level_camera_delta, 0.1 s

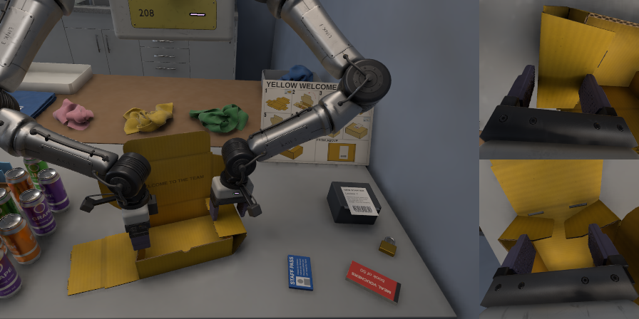R -211 581 488, 0 100 0, -32 0 95, 80. L 0 580 561, -11 99 -4, -93 -12 -34, 67. Base. Camera 664, 3 59 81, 100 -6 0

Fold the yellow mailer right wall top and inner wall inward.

R500504501500500500499 L496502499497500506485 B500500500
